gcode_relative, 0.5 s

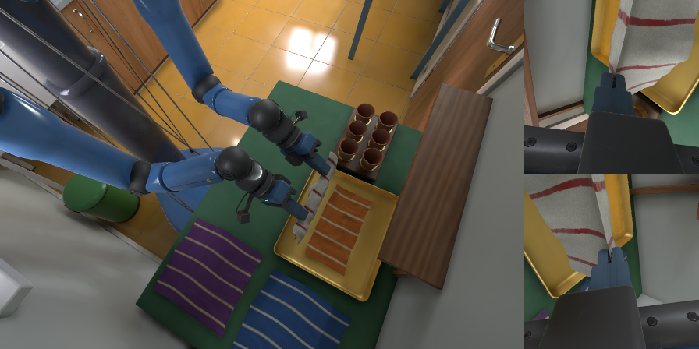R 632 -47 172, 77 1 -63, 63 0 77, 2. L 632 93 172, 77 1 -63, -63 -1 -77, 2. Base. Camera 656 -197 796, -25 30 -92, 87 48 -8

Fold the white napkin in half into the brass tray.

T1 G91 G1 X69.9 Y-11.5 Z-5.6 A0.0 B-8.2 C0.3 S3.1
T2 G91 G1 X69.3 Y-10.7 Z-7.0 A0.0 B-8.4 C-0.3 S3.0
